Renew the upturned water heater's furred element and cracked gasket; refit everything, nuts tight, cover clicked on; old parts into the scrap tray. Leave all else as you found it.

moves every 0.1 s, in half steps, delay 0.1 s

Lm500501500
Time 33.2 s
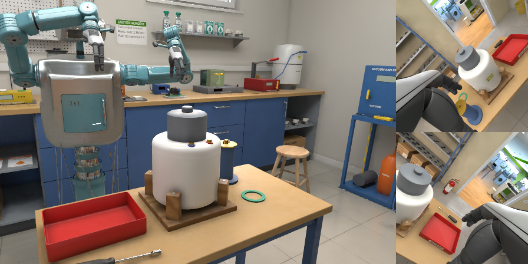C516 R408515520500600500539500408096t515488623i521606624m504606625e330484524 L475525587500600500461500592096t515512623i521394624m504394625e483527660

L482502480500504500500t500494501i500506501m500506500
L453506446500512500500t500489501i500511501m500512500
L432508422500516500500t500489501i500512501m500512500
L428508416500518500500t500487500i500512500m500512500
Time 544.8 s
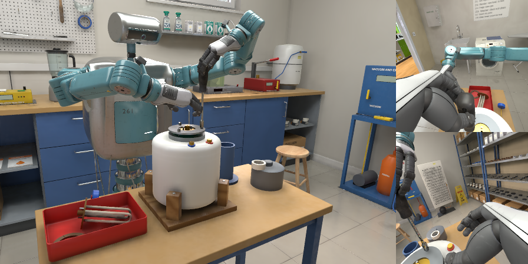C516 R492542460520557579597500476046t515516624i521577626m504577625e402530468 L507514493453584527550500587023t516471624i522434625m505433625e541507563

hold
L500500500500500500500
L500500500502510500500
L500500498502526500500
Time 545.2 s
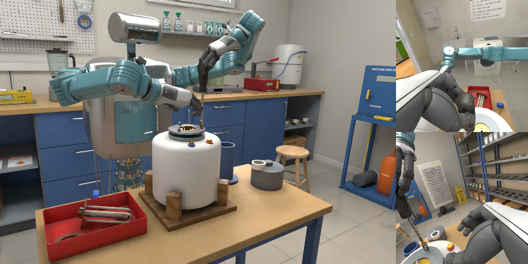C516 R492542460520557579597500476046t515516624i521577626m504577625e402530468 L507514494453584527551501586023t516471624i522434625m505433625e541508563

L498500496500536500500
L495500494500542500500
L496500498500534500500
hold
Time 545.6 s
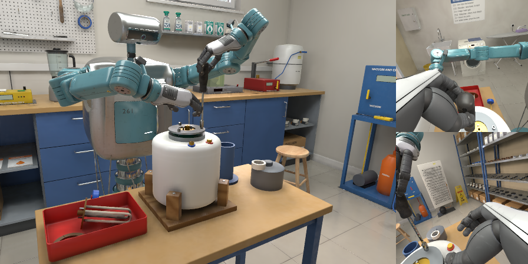C516 R492542460520557579597500476046t515516624i521577626m504577625e402530468 L507514493461584538570500572023t516471624i522434625m505433625e533506553

hold
hold
hold
hold
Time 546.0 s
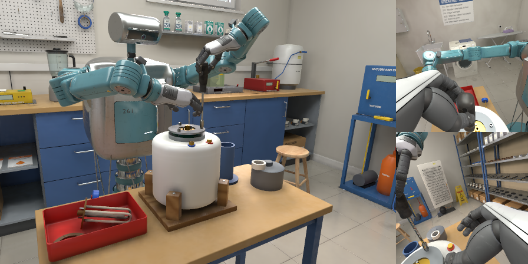C516 R492542460520557579597500476046t515516624i521577626m504577625e402530468 L507514494464584540575500567023t516471624i522434625m505433625e530506550

hold
Lt504471489i499519493m499510496
Lt501500500i500501500m500501500
Lt500501500i500499500m500499500
Lt499501500i499498500m501498500
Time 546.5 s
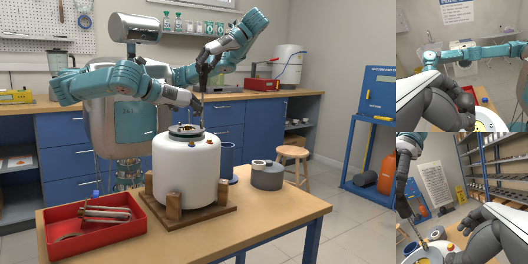C516 R492542460520557579597500476046t515516624i521577626m504577625e402530468 L506514494464584540574500567024t517472624i522434625m504433625e530506550

Lt500500499i500498500m501497500
Lt500501499i500498500m500497500
Lt500509499i500492500m500491500
Lt499508500m499493500
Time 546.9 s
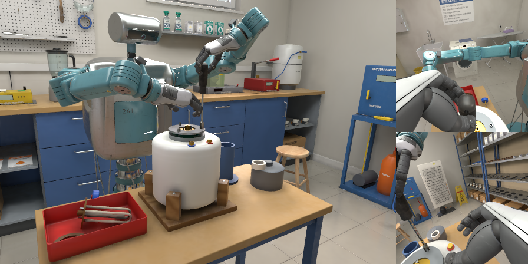C516 R492542460520557579597500476046t515516624i521577626m504577625e402530468 L506514494464584540574500567029t516475624i522431625m506430625e530506550

Lt499505501i499495500m499497500
Li499500500m499501500
L502500500500486498500
L504502502500460498500t500499500e556508565
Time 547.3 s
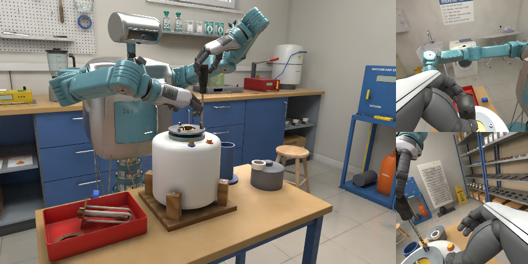C516 R492542460520557579597500476046t515516624i521577626m504577625e402530468 L506514494464584540574500567042t515482624i521424625m504424625e530506550

L505504506500438500500
L505504510500424502500
L503504508500416502500
L501502508498414500500e541490613
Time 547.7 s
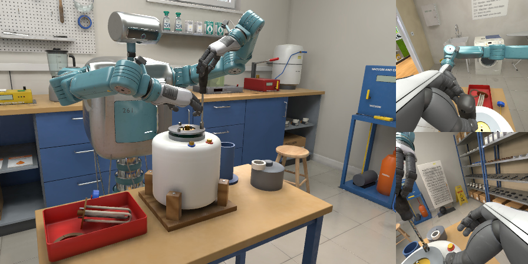C516 R492542460520557579597500476046t515516624i521577626m504577625e402529469 L507514494452584524543499590040t515481624i521425625m504425625e543508566

L501502508498420500500t500497500i500503500m500502500e523478596
L499502506498448502500t500495500i500505500m500504500
Li500505500m500504500
Lt500496500i500505500m500504500
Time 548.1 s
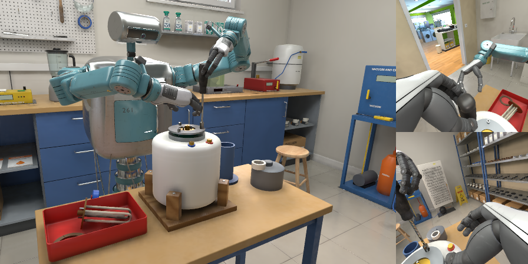C516 R492542460520557579597500476046t515516624i521577626m504577625e402529469 L507515494446584495492500600036t515479624i521428625m504427625e549505584

Lt500496500i500505500m500504500
Lt500501500i500501500m500504500
Lm500504501
L500500500m500504501
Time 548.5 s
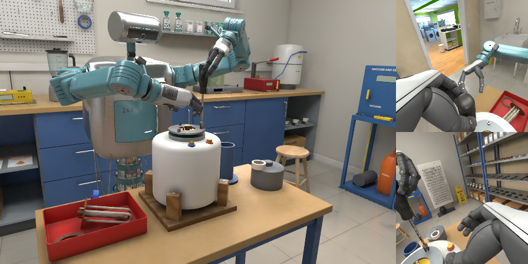C516 R492542460520557579597500476046t515516624i521577626m504577625e402529469 L507515494446584495490500600030t515477625i521431626m504432625e549505585

Lm500505500
Lt500489498i500507499m500503499
Lt503467489i499521493m500509495
Lt506450475i499532486m500516492
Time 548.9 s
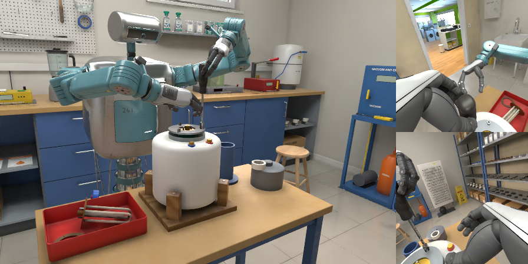C516 R492542460520557579597500476046t515516624i521577626m504577625e402529469 L507515494446584495490500600029t515478625i521432625m504435626e549505585

Lt507449472i499533484m501518491
L500494500t506455478i499530487m501517493
L500492500500504500500t505459481i500528488m501516493
L500492498500520500500
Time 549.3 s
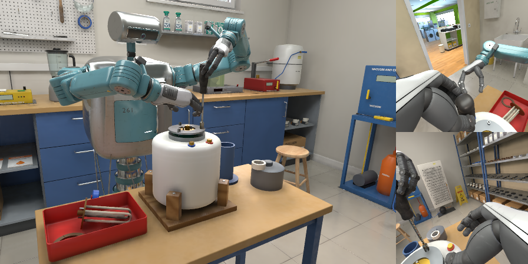C516 R492542460520557579597500476046t515516624i521577626m504577625e402529469 L507515494446584495490500600025t515474624i521434625m504435625e549505585

L500496496500540500500t504461483i500526489m501515494
L499500494502554500500t505456479i505530488m502515494
L500500496502556500500t506452474i504533485m502517493
L500498498500538500500t507448469i501535482m502519491
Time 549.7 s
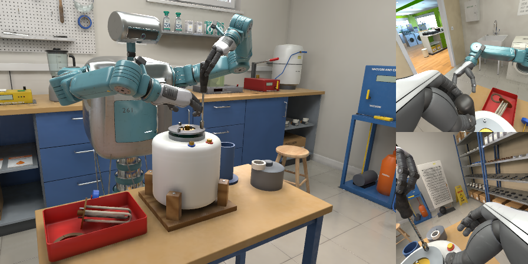C516 R492542460520557579597500475046t515516624i521577626m504577625e402529469 L507514494447584508515500599025t515474624i519434625m503435625e547507577

hold
Lt506449470i500535482
Lt505453475i500532485m501518492
Lt506449470i499535482m500520491
